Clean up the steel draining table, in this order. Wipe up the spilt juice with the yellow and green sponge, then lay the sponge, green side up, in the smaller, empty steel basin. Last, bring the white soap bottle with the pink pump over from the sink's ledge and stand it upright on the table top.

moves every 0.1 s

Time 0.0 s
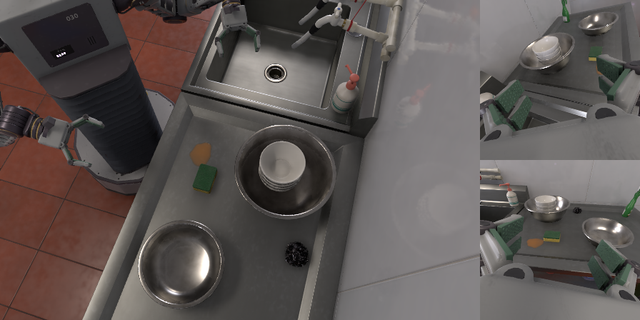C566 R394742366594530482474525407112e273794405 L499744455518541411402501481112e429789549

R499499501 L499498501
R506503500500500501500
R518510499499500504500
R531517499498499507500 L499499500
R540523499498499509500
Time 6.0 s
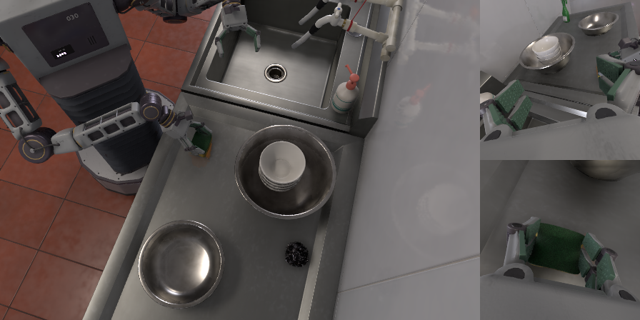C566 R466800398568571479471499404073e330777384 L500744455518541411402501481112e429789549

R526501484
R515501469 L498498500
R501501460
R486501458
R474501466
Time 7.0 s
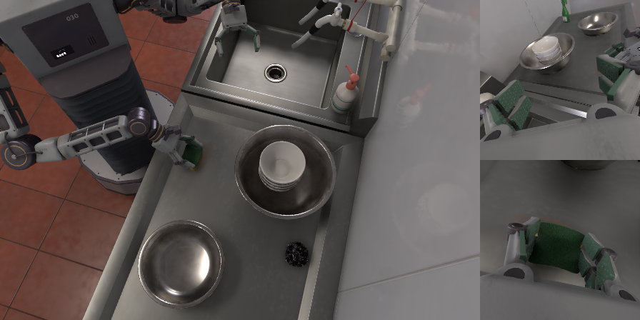C566 R456800387568570480472500404072e320774376 L499744455518541411402501481112e429789549

R511502542
R524501535
R531501521
R533501504
R526501485
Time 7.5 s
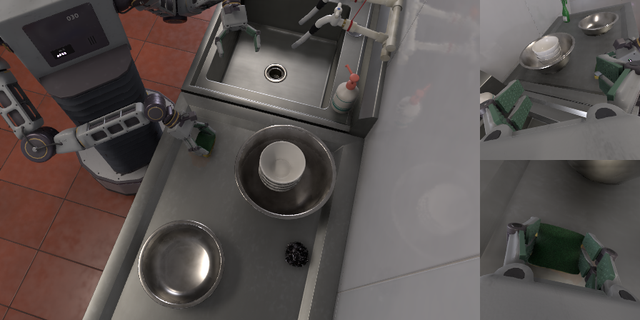C566 R470800397568571480472500404073e333774383 L500744455518541411402501481112e429789549

R515501469
R501501460
R486501457
R480496462
R482487467
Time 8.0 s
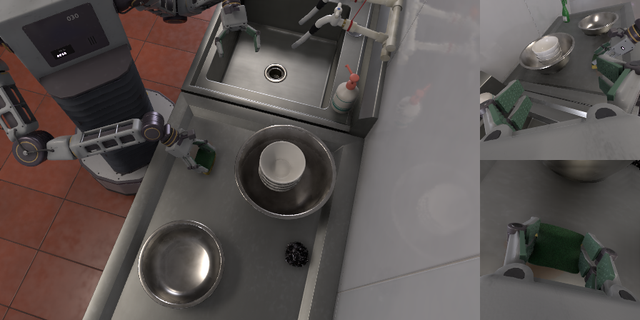C566 R468799379568570480472500404072e330771378 L499744455518541411402501481112e429789549

R489478471
R494472473
R497476480
R498486489
hold
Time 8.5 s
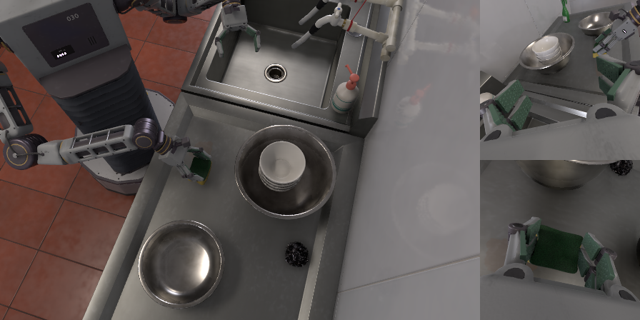C566 R466790368568571480472500404071e328766373 L499744455518541411402501481112e429789549

hold
R498490487500503500500
R496480472500506500500
R494472460500509500500
R493471456500510500500
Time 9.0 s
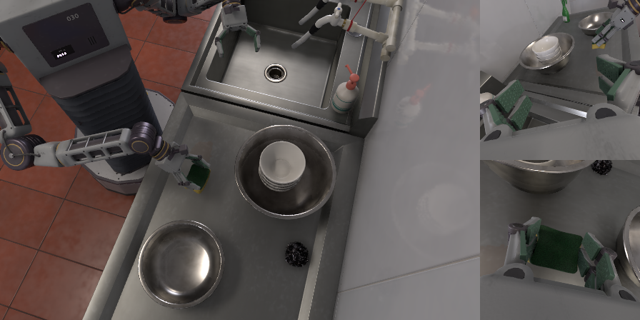C566 R465782356566571474463500407071e328763371 L499744455518541411402501481112e429789549

R493473451500510500500
R492478449499510500500
R491484446499510500500
R491489446500510500500
R490494446500510499500
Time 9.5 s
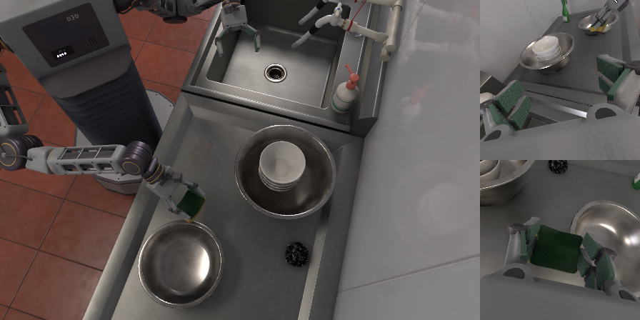C566 R461773328560571463447500415071e330755367 L499744455518541411402501481112e429789549

R489497446499510499500
R489499445499510500500
R490499445499510500500
R491506448499510500500
R492516451499509500500
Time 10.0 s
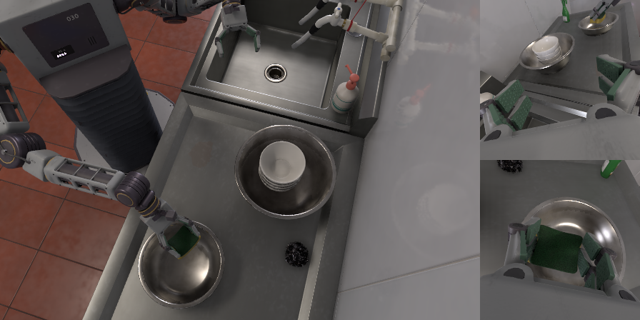C566 R457775300552571453433500426071e334748366 L499744455518541411402501481112e429789549

R495529459500506499500
R499538469
R501540480
R502535488499500500500
R501527494
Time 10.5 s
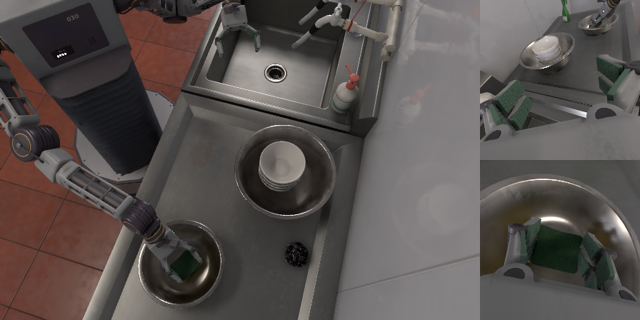C566 R458794286551571451430500428071e344746371 L499744455518541411402501481112e429789549

R501518497
R500509499
hold
R498501501
hold
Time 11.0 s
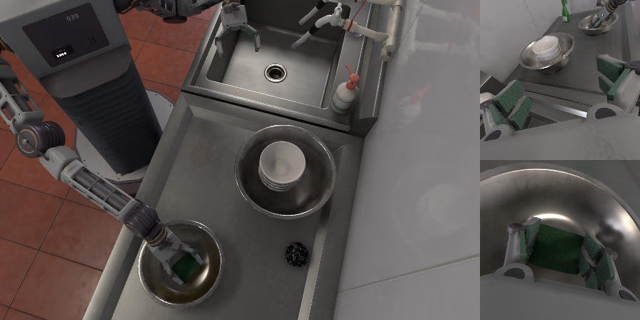C566 R458798285551571451430500428072e348745374 L499744455518541411402501481112e429789549

R498501502500500500539 L501499500500499500500
R498500502 L510502497501495501500
R498498502 L522506493502491502500
R499496502 L533510489503486503500
R499496502 L540513488503483503500
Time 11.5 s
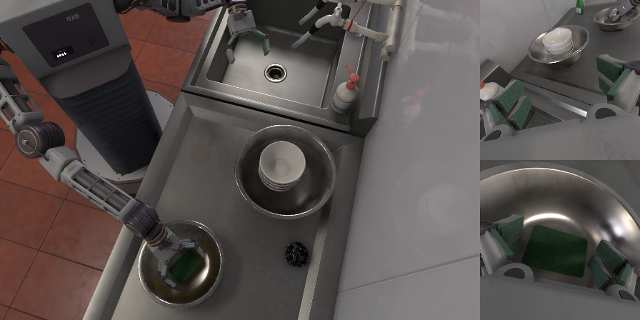C566 R458798285551571451430500428111e348745373 L510748451530544415406498466112e433788549

R499496501 L544514487504481504500
R498493502 L547515488504480504500
R495484505 L548516488504479504500
R491474508 L548517490504479503500
R487465511 L544516492504481503500
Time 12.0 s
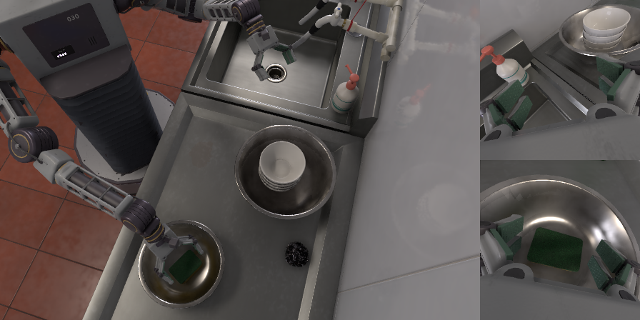C566 R457791287551571451430500428111e343747370 L535757445552553433423495436112e448784546

R485460513 L542515494503482503500
R482458516 L539515496503482503500
R480461520 L535514497504483503500
R476464524e471506491 L534514498504482503500
R472469527 L534515499503482503500
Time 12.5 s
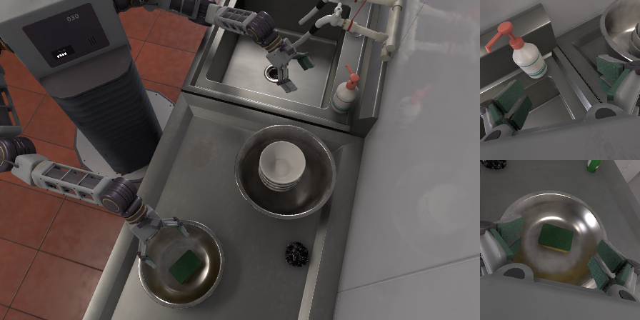C566 R446771297551570450430500428111e326749363 L556766443566560455447495415112e460780538

R470474528 L532516500503481504500
R471478527 L529515500504481504500e526486481
R474483524 L527513500504481504500e530476488
R480487519 L524513501504481504500e531471492
R486490514 L521511503504482503500e528471491
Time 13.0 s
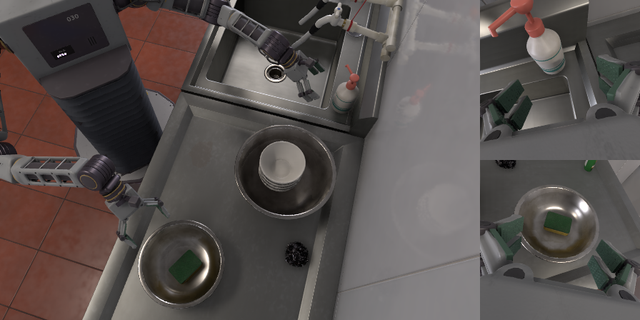C566 R434763309551570450430500428111e311752360 L571775443572568483478498402112e474771531

R493495507 L517508503503486502500e524473492
R497497502 L512504502502490502500e518478494
Le510488496
hold
L498498501
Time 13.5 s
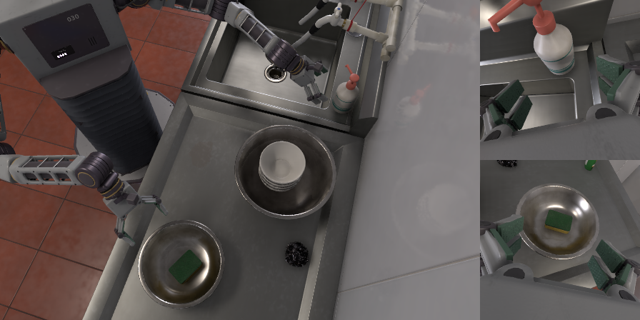C566 R433762310551571451430500428111e310752360 L575777443571570493490500401112e481763530

hold
hold
hold
L498497500
L497496501
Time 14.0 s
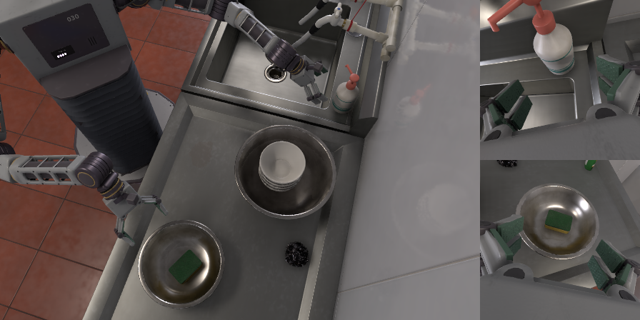C566 R433762310551571451430500428111e310752360 L575777443571570493490500401112e481763530

hold
hold
hold
L510503499e508487498
L523509497e516474497
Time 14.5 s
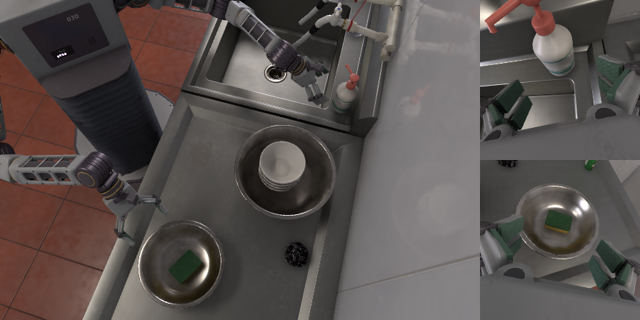C566 R433762310551571451430500428111e310752360 L578778443571570493490500401112e482761530

L535514497e520468493
L539518498e516479484
L537517499e509496477
L531516498499500499500e504506474
L523513497e504503478
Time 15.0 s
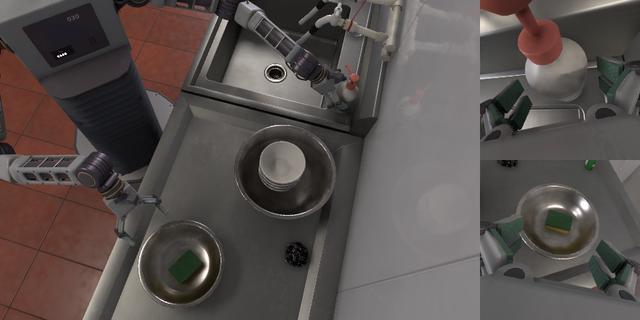C566 R433762310551571451430500428111e310752360 L596788441571570493490500400112e488753523

L516507498e505497484
L508502500e504497491
hold
L499498501
hold
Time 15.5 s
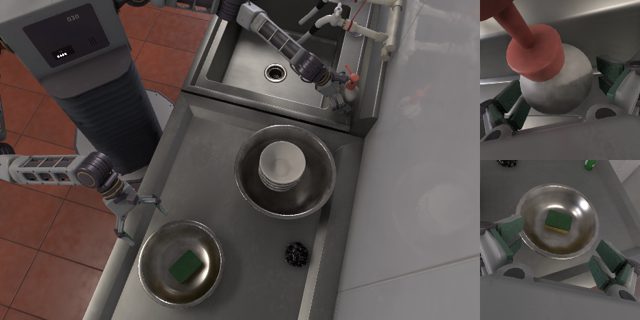C566 R433762310551571451430500428111e310752360 L600790441572569493490500401112e489752520

hold
hold
hold
L499497502
hold
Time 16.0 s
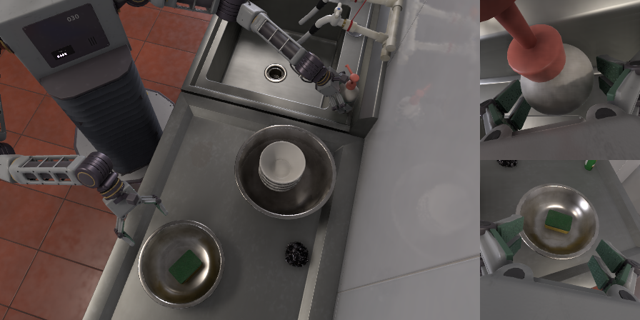C566 R433762310551571451430500428111e310752360 L600790441572569493490500401112e489752520

hold
hold
L498498501500500500461
hold
hold
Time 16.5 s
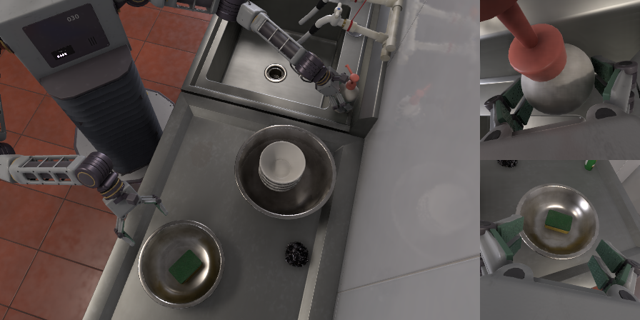C566 R433762310551571451430500428111e310752360 L600790441572569493490500401093e489752520

hold
hold
hold
L497493502
L494485502500500500492
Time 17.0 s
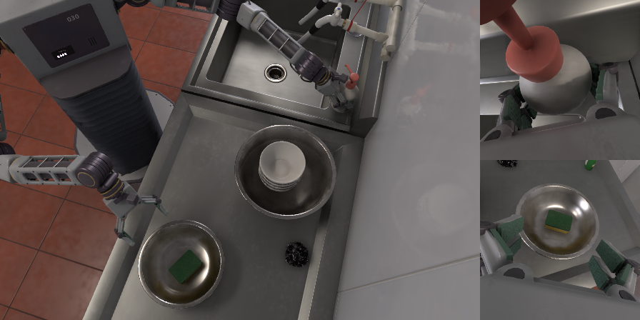C566 R433762310551571451430500428111e310752360 L599789441571570493490500400081e489752520

L488476502
L477470503
L470471504
L469474504
L476482503
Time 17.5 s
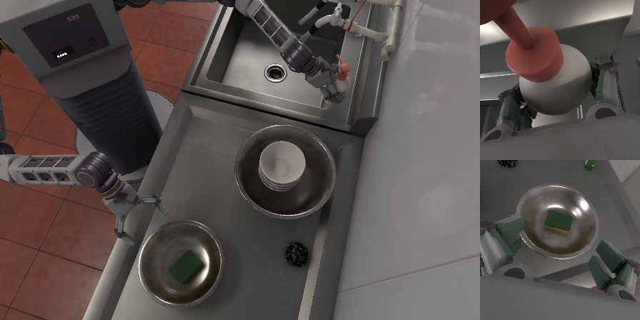C566 R433762310551571451430500428111e310752360 L587777443572569493490500401081e490744530

L488491502
L496496501
hold
L498496501
hold
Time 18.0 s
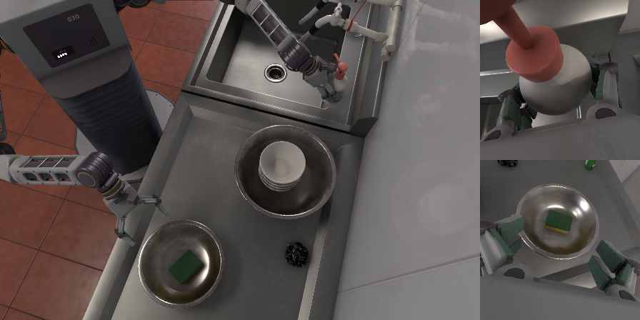C566 R433762310551571451430500428111e310752360 L586777442571570493490500401081e490742532

hold
L498495502
hold
hold
hold
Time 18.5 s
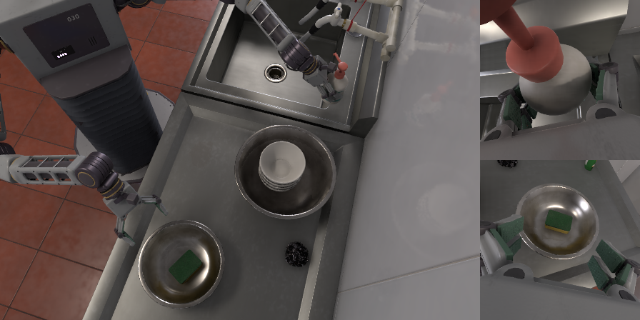C566 R433762310551571451430500428111e310752360 L586776443571570493490500401081e490742532

L486496501500501499500e501488506
L474495500500502499500e503468514
L470495500500502500500e504454514
L476496501500502501500e504453507
L480496498500502500500e503455499
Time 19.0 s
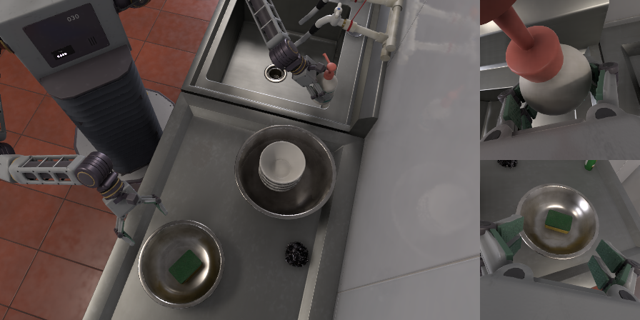C566 R433762310551571451430500428111e310752360 L576776441572569490487500401081e491724537

Re504499500 L482497498500502500500e502460498
L482495502500502500500e500466498
L483494504e498481502
L483495502500501500500e498488502
L481497500500502500500e499490499
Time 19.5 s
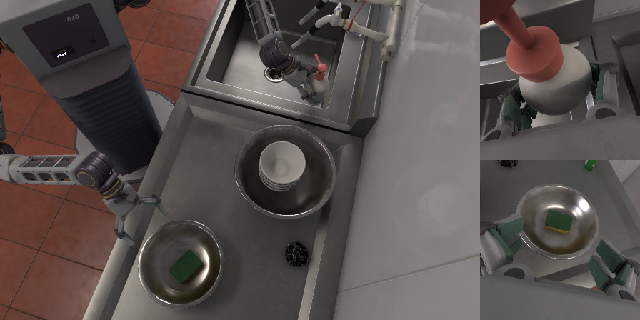C566 R433762310551571451430500428111e310752360 L567776441571569488484500401081e490706537

L468497498500504500500e496482502
L452496496500505500500e494476503
L442496495500505500500e494478502
L440496493500506500500e495485502
L442497491500506500500e498495500
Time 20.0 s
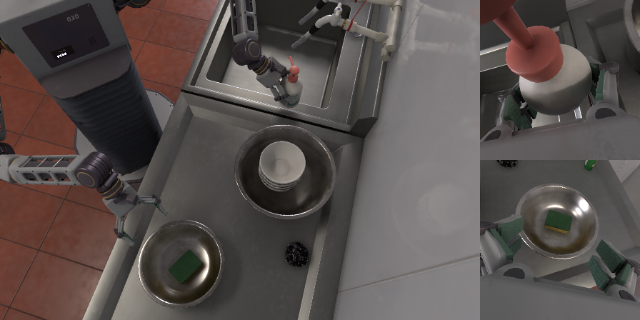C566 R433762310551571451430500428111e310752360 L542776437570569482475500403081e487694538

L443499488500506500500e502505497
L444499484500506500500e506519499
L445499481500506501500e509535498
L454499481500505500500
L466499483500504500500
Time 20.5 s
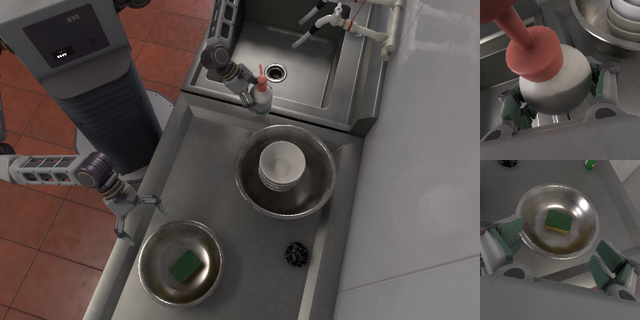C566 R433762310551571451430500428111e310752360 L516777428568569475466500406081e489703538

L472499485500503500500
L473498486500503500500
L473499485500503500500e501565491
L474499483500503500500e500556485
L473498480499504500500
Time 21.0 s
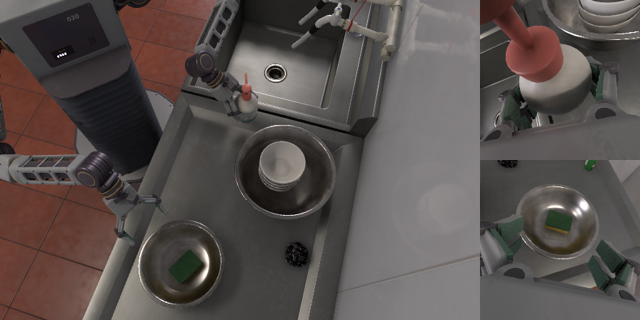C566 R433762310551571451430500428111e310752360 L504777420566570472461500408081e491731534

L472500479499504500500
L471500475500504500500
L469500471500504500500
L467500466500505500500
L465500462500505499500
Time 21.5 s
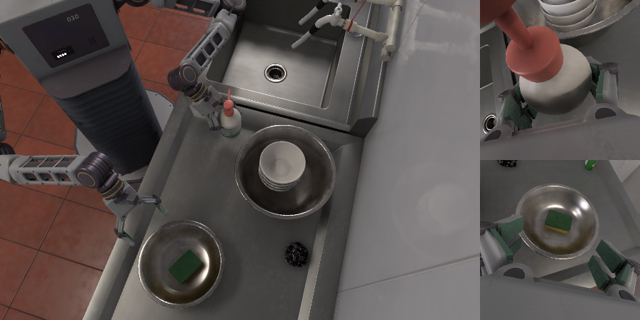C566 R433762310551571451430500428111e310752360 L489779404564570467454501411081e488755518

L463500461499506499500e491527451
L464501462499506500500e496510454
L468506466499505500500e501498460
L474515472499504500500e503491467
L482523481e504490479
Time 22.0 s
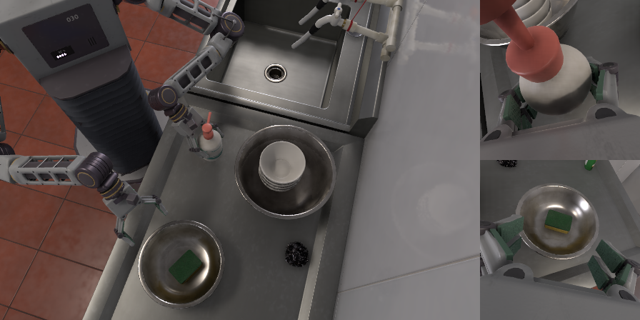C566 R433762310551571451430500428111e310752360 L473784386562569462447501415081e487761496

L490525491500501501500e505489488
L495521498e505490495
L499516501e504492499
L500509502e502495500
Le501498500
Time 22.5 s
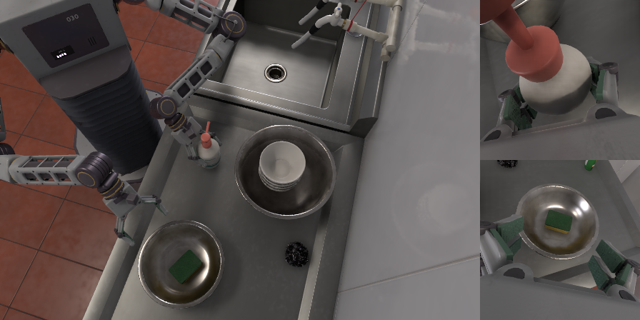C566 R433762310551571451430500428111e310752360 L472793384561569461446500416081e489757493

hold
hold
hold
L499499501500500500531
L498499501e502495496
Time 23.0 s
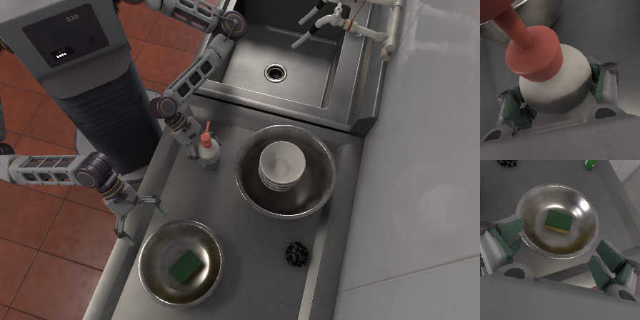C566 R433762310551571451430500428111e310752360 L472794384561569461446500416085e489757493

L498498501e503492495
L498496501e503492496
Le501496497
L496496502
L490491507
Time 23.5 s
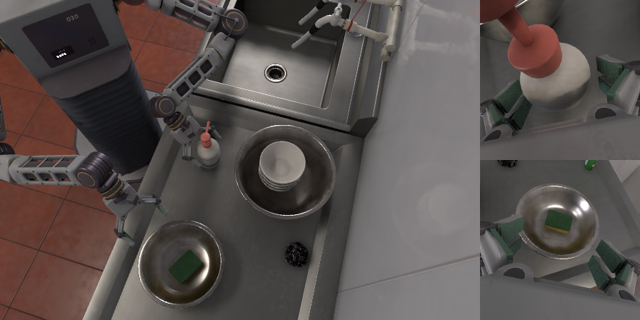C566 R433762310551571451430500428111e310752360 L470793385561569461446500416112e490753492

L481485512e502493494
L473478517e506482490
L468472520e508474485
L467469522e507470482
L467469521e506469479
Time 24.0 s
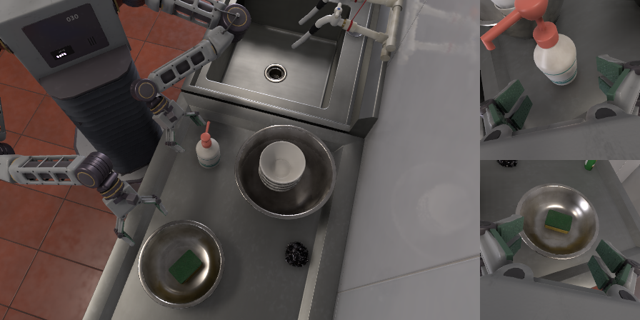C566 R433762310551571451430500428111e310752360 L456781394561569461446499416112e493744487

L470470519e504471479
L475474516e502472480
L481479512e501475483
L486484509e500480487
L492491506e500489493
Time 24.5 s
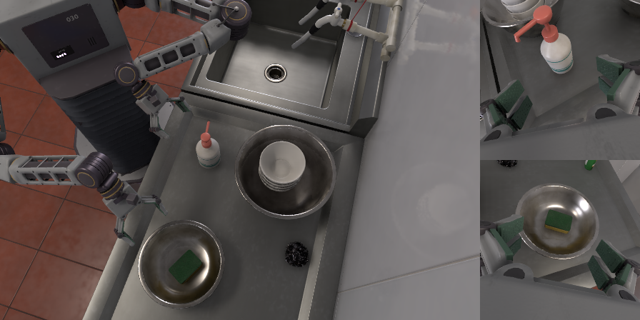C566 R433762310551571451430500428111e310752360 L446770401561569461446500416112e495731479

hold
hold
L499498500
hold
hold
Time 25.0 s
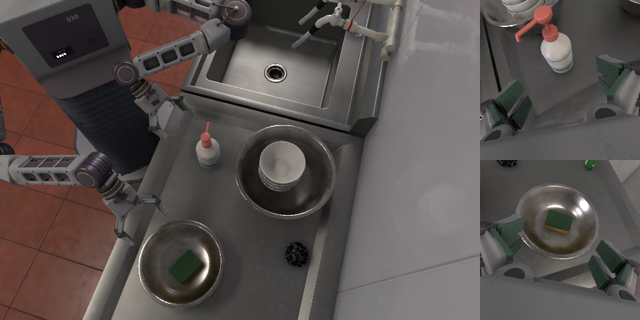C566 R433762310551571451430500428111e310752360 L445770401561570461446500416112e494730478

L499499500
L499500499
hold
hold
hold
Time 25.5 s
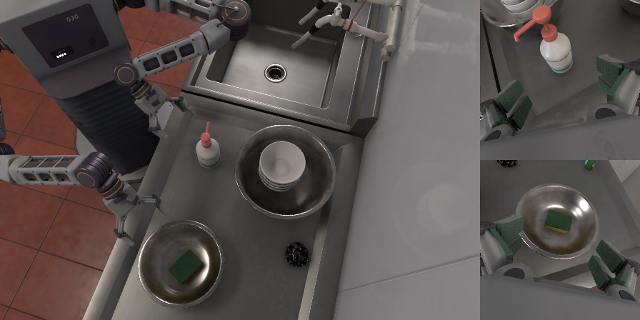C566 R433762310551571451430500428111e310752360 L445770401561570461446500416112e494730478

hold
hold
hold
hold
hold
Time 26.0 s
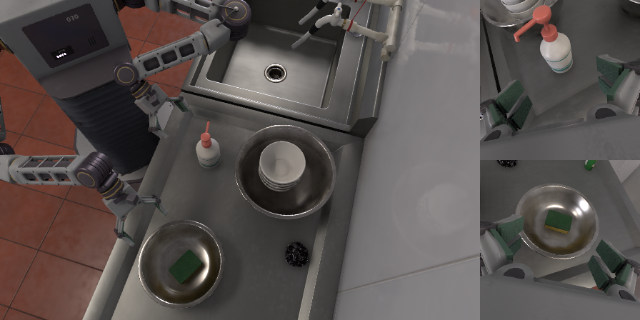C566 R433762310551571451430500428111e310752360 L445770401561570461446500416112e494730478

hold
hold
hold
hold
hold
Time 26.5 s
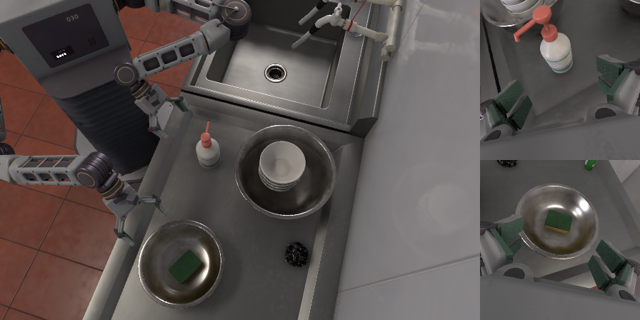C566 R433762310551571451430500428111e310752360 L445770401561570461446500416112e494730478

hold
hold
hold
hold
hold
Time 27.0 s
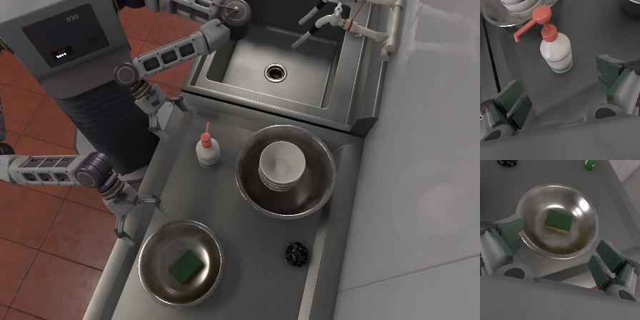C566 R433762310551571451430500428111e310752360 L445770401561570461446500416112e494730478

done
